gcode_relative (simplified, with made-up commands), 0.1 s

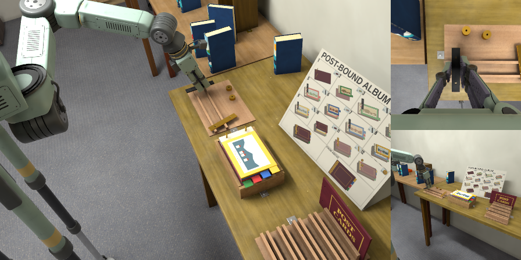R 714 88 54, 31 -8 -95, -23 -97 0, 18. Camera 281 -781 817, 28 65 -71, 84 -53 -15

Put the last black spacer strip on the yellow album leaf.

G91 G1 X-3.0 Y-14.0 Z14.1 A0.0 B0.0 C0.0 S0.0
